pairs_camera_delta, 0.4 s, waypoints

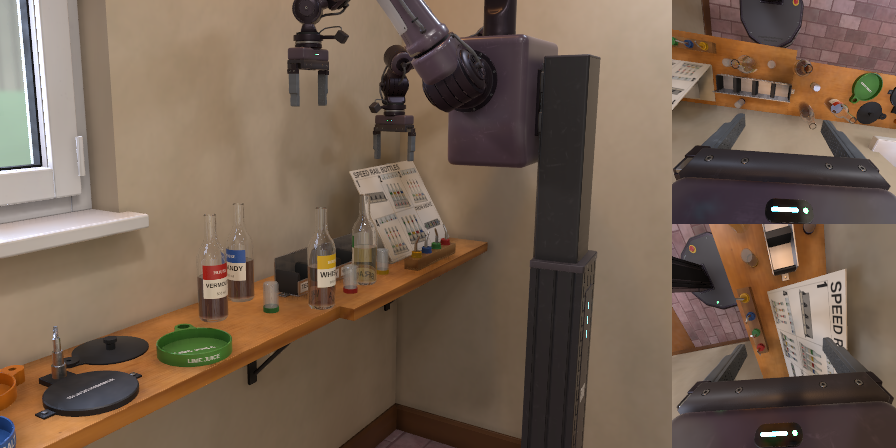R 173 -204 1993, 0 98 19, -76 -12 64, 110. L -64 -293 1584, 1 98 19, -51 17 -85, 110. Base. Camera 496, 0 -98 -19

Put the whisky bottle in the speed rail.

R: position x=+5 y=-2 z=-3 rotation rx=-0.5 ry=+0.2 rz=+0.4 | L: position x=+6 y=-3 z=-3 rotation rx=+0.2 ry=-0.1 rz=+0.3 | base forward=+27 left=-2 turn_left=-3.1
